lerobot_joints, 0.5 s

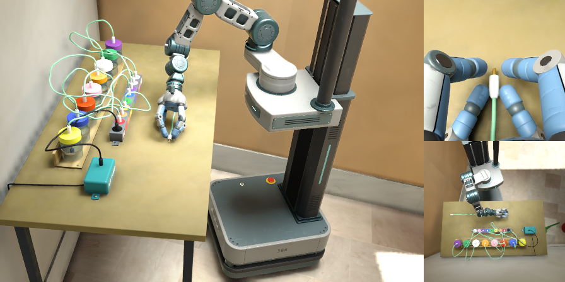R joints 79 -82 54 108 -49 -3 71, 493 109 26, 22 77 -60, 56 -61 -57, 27, tips 0 -25 158, 25 0 157, 0 22 156, -22 0 156. Torso joints 582. Base. Camera 734 1453 1049, -23 -76 -61, -97 24 6
{"j1.pos": 79.4, "j2.pos": -81.9, "j3.pos": 53.7, "j4.pos": 108.2, "j5.pos": -49.3, "j6.pos": -3.2, "j7.pos": 70.8, "grip.pos": 17, "thumb_x.pos": 0.0, "thumb_y.pos": -24.7, "thumb_z.pos": 157.5, "index_x.pos": 24.6, "index_y.pos": 0.0, "index_z.pos": 157.1, "middle_x.pos": 0.0, "middle_y.pos": 21.7, "middle_z.pos": 156.2, "ring_x.pos": -21.7, "ring_y.pos": 0.0, "ring_z.pos": 156.4, "t1.pos": 581.6, "forward.pos": 0.0, "left.pos": 0.0, "turn_left.pos": 0.0}

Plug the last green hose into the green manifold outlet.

{"j1.pos": 79.2, "j2.pos": -81.7, "j3.pos": 54.5, "j4.pos": 107.9, "j5.pos": -49.3, "j6.pos": -3.4, "j7.pos": 70.5, "grip.pos": 1, "thumb_x.pos": 0.0, "thumb_y.pos": -17.8, "thumb_z.pos": 154.7, "index_x.pos": 15.4, "index_y.pos": 0.0, "index_z.pos": 153.6, "middle_x.pos": 0.0, "middle_y.pos": 14.5, "middle_z.pos": 153.5, "ring_x.pos": -14.3, "ring_y.pos": 0.0, "ring_z.pos": 153.8, "t1.pos": 581.3, "forward.pos": 0.0, "left.pos": 0.0, "turn_left.pos": 0.0}
